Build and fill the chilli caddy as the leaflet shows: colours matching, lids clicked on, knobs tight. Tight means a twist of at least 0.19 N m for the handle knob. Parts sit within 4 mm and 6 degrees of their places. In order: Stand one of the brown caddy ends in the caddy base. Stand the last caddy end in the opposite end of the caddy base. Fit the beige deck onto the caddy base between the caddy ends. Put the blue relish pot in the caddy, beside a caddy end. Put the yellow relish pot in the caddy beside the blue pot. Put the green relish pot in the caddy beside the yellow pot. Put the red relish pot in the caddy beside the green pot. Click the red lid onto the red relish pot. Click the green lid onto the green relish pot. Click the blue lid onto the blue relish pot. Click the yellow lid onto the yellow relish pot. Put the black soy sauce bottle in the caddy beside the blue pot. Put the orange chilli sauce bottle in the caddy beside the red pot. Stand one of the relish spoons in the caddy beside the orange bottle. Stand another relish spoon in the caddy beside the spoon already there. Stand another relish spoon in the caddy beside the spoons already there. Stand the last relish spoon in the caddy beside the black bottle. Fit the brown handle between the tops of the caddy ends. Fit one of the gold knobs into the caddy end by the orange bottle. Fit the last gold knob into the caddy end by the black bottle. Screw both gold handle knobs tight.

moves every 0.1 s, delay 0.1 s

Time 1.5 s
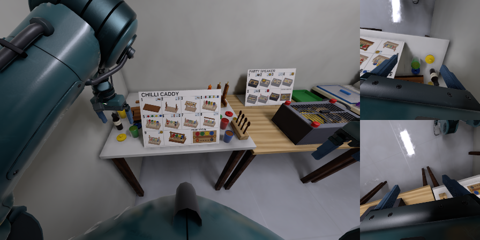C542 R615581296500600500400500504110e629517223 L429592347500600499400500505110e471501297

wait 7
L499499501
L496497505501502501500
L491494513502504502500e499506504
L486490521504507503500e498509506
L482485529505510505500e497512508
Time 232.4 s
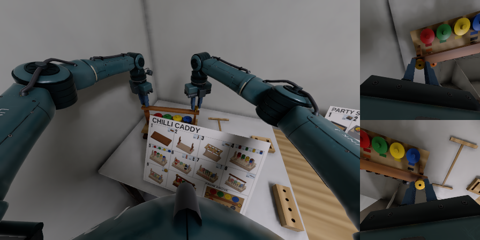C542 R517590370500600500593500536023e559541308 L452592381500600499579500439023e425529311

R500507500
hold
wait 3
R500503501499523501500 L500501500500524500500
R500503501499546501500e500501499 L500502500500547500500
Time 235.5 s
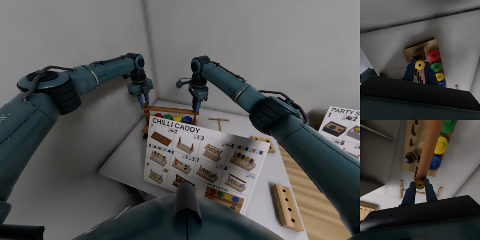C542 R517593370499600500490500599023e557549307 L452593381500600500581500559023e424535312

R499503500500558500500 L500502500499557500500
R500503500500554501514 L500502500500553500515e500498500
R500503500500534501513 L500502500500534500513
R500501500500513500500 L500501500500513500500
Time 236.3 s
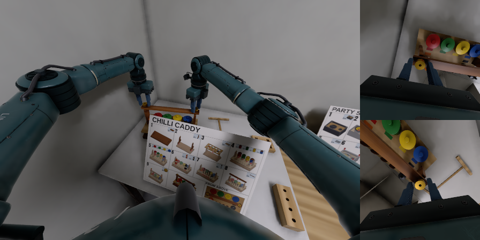C542 R518592370499600500567500575036e556550307 L452592381500600499598500480036e424533311

hold
hold
R500500500500477500500 L500500500500477500500
R500500500500454500500e503495500 L500500500500454500500
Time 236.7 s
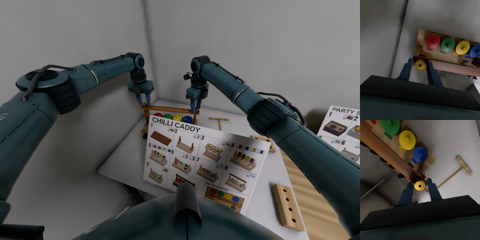C542 R517592370499600500557500582036e556550307 L452592381500600499600500492036e424533311

R500500500500444500500 L500501500500444500500
R500499500500443500500 L500500500500443500500
R500500500500443500500 L500500500500443500500
R500500500500443500500 L500500500500443500500e501498501
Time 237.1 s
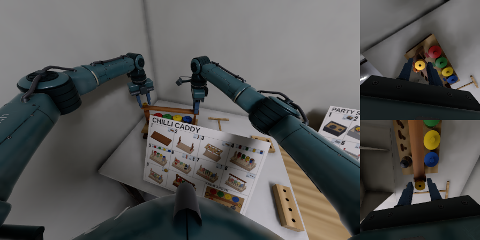C542 R517593370499600500478500598036e557548307 L452593381500600499573501568036e424534311

R500500500500443500500 L500500500500443500500
R500500500500444500500 L500500500500443500500
R501500500500444500500e503494501 L500501500500444500500
R501500500500443500500 L500500500500444500500e501498501
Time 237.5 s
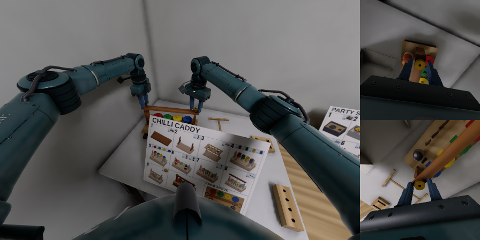C542 R517593370499600500414499550036e558547307 L452593381500600499500501600036e424534311

R500500500500443500500 L500499500500443500500
R499500500500443500500 L500499500500443500500
R499500500500443500500 L500501500500443500500e501496500
R500500500500443500500 L500501500500443500500
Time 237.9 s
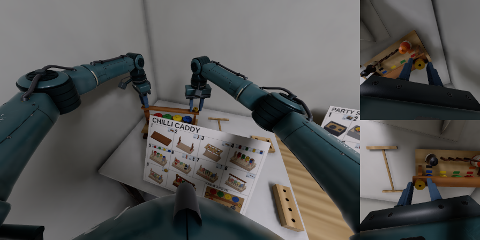C542 R517593370499600500402499480036e558546307 L452593381500600499433501574036e424534311

R501500500500443500500 L500500500500443500500
R500500500500443500500 L500500500500443500500
R500500500500443500500 L500500500500443500500
R500500500501443500500 L500500500500444500500e502496501
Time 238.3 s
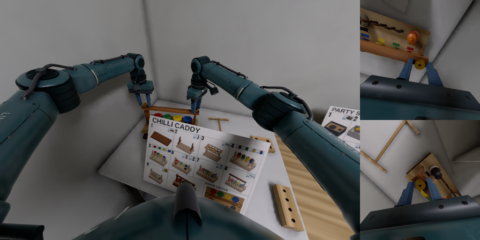C542 R517593370499600500458499409036e558545307 L452593381500600499400500490036e424533311

R500500500501444500500 L500500500500443500500
R500500500500443500500 L500499500500443500500
R500500500500443500500e500496501 L500500500500443500500
R500500500500443500500 L499500500500443500500
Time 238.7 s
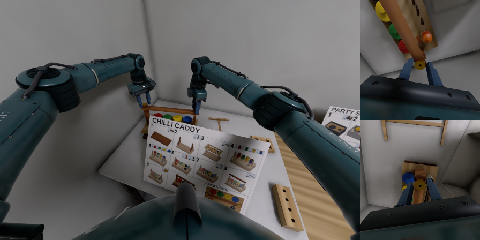C542 R517593370499600500529500404036e559545307 L452593381500600499432499427036e425532312

R500499500501443500500 L500500500501443500500e499496500
R500500500501444500500 L500500500501443500500
R500500500500443500500 L500500500500443500500
R500500500500443499500e500495500 L500500500500443500500
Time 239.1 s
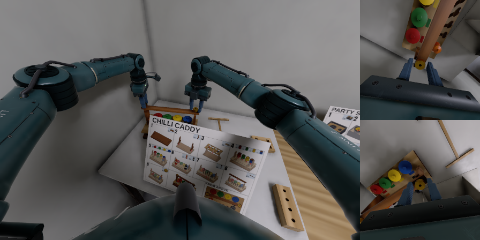C542 R517593370499600500594501466036e559544308 L452593381500600499519499402036e425531311

R500500500500443500500 L500500500500443500500e502495500
R501500500500447500500 L500499500500447500500
R501500501500467500500 L500499500500467500500
R500500501501487500500 L500501500500487500500
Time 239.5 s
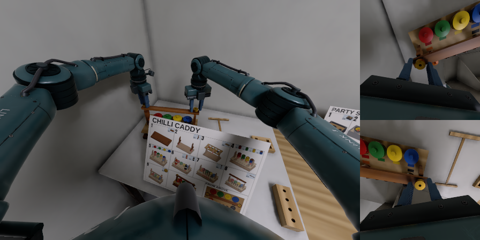C542 R517593370499600500594501535036e559542308 L452593381500600499577499437036e425530311

hold
R500500500500500500464 L500500500500500500464
hold
hold
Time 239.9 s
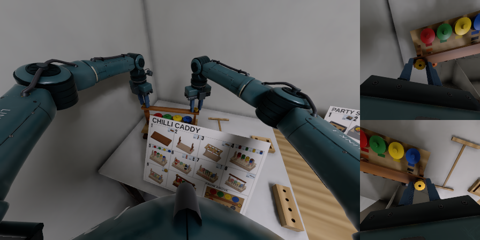C542 R517593370499600500593501537024e559542308 L452593381500600499579499439025e425530311

hold
hold
hold
R500500500500523500500 L500500500500524500500
R500500500500547500500 L500500500500547500500
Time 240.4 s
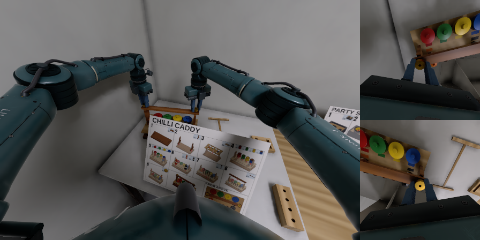C542 R517593370499600500597501525023e559542308 L452593381500600499571499429024e425530311

R500500500500557500500 L500500500500556500500
R500500500500557500500 L500500500500557500500e499499499
R500500500500557500500 L500500500500557500500
R499500500500557501500e501500500 L500500500500557500500
